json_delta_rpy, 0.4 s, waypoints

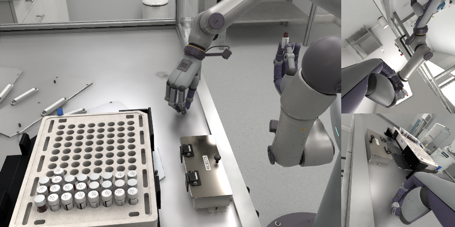R 587 141 22, 1 0 -100, 39 92 1, 10, tips 16 36 136, 23 62 138, 6 63 138, -12 58 134. L 332 162 251, 17 -29 94, -32 89 33, 1, tips 17 -43 136, 24 -65 139, 5 -55 137, -12 -55 134. Camera 402 1014 617, 21 -80 -57, -97 -25 0

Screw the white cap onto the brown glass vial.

{"right": {"position": {"x": -68.0, "y": 28.7, "z": 128.2}, "rotation": {"roll": 2.1, "pitch": -1.3, "yaw": 14.2}, "grip": 0.00, "thumb": {"thumb_x": 2.1, "thumb_y": 17.5, "thumb_z": -5.6}, "index": {"index_x": -1.0, "index_y": -11.2, "index_z": -4.1}, "middle": {"middle_x": 0.0, "middle_y": -6.3, "middle_z": -2.6}, "ring": {"ring_x": -0.3, "ring_y": 0.1, "ring_z": 0.0}}, "left": {"position": {"x": 0.1, "y": 0.3, "z": -0.1}, "grip": 0.00, "thumb": {"thumb_x": 8.7, "thumb_y": -25.6, "thumb_z": -11.3}, "index": {"index_x": -2.0, "index_y": 30.8, "index_z": -15.9}, "middle": {"middle_x": 0.0, "middle_y": -1.0, "middle_z": 0.5}, "ring": {"ring_x": -0.2, "ring_y": 0.1, "ring_z": 0.0}}}
